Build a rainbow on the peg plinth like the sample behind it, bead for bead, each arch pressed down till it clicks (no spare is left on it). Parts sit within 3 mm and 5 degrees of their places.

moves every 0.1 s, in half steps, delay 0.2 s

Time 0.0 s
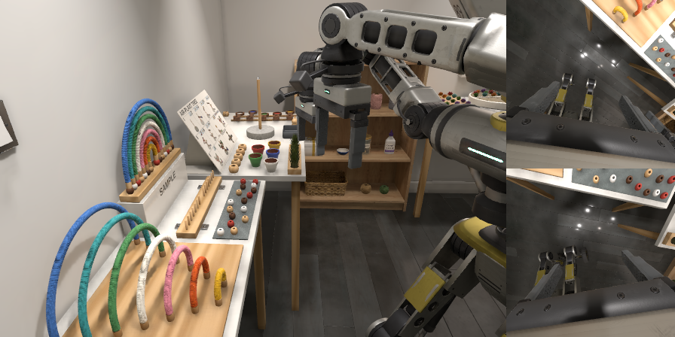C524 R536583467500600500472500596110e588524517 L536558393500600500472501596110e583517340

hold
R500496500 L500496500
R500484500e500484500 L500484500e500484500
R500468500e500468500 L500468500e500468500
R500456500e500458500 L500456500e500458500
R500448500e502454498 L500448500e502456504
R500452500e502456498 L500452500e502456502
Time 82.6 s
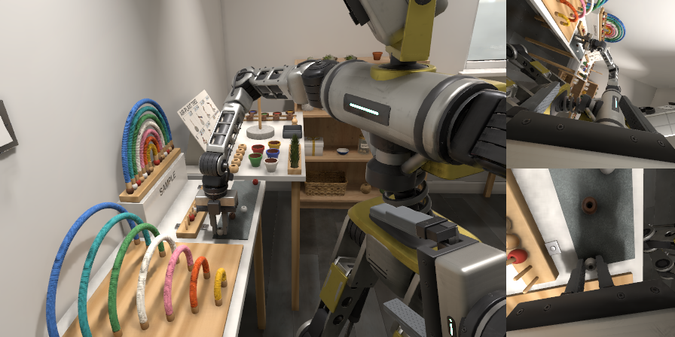C524 R469640454500600500599500488021e496545508 L535563328474525593484404522110e621547284

R459450514
R441470519e492486498
R423488526
R417500528
R433512525
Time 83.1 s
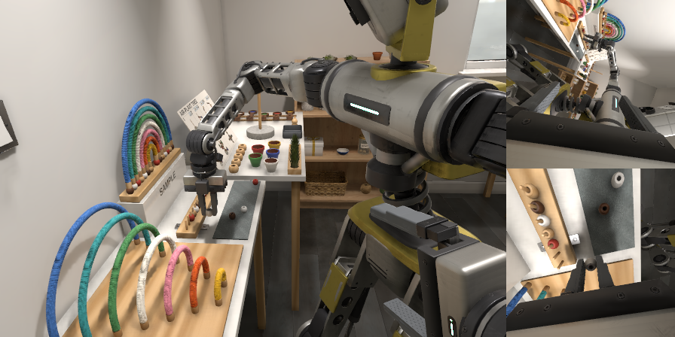C524 R461626457500600500599500488021e499541511 L535563328474525593485404522110e621547284

R453516516
R476512509
hold
R500500500
hold
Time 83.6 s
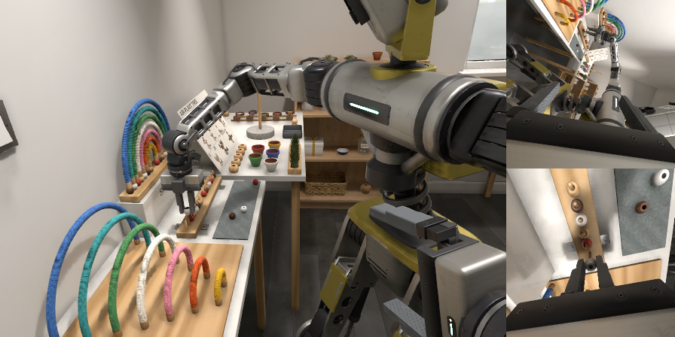C524 R445628463501600500599499488021e493541506 L535563328474525593484404522110e621547284

hold
R500504500
R500510502
R500522502
R500532500
R500538500
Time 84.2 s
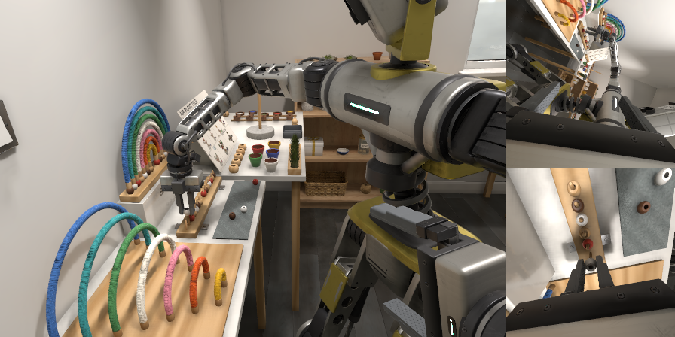C524 R445629463500600500599500488021e493542506 L535563328474525593484404522110e621547284

R500540500500500502510
R500526500
R500510500500500500500
hold
R500496500
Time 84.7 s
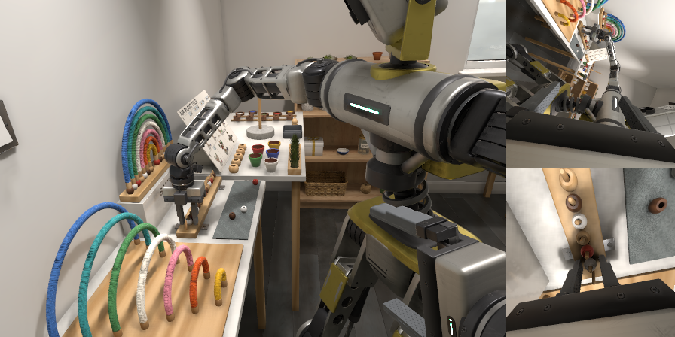C524 R445638463500600500599500488031e491544504 L535563328474525593484404522110e621547284

R500476500
R502454500
R514446505
R529452511
R553470523
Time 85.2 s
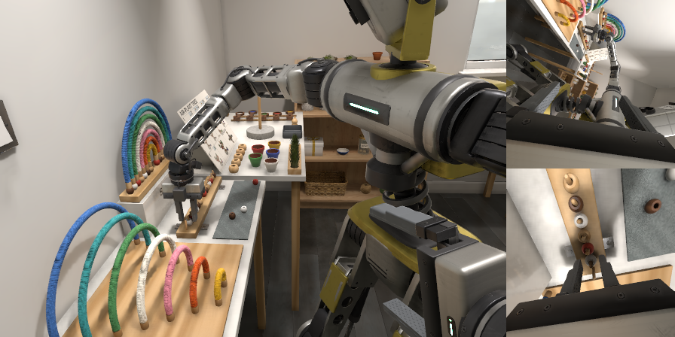C524 R445633463500600500599500488031e492543505 L535563328474525593484404522110e621547284

R575488530
R586498536
R588504536
R584514534
R573526528
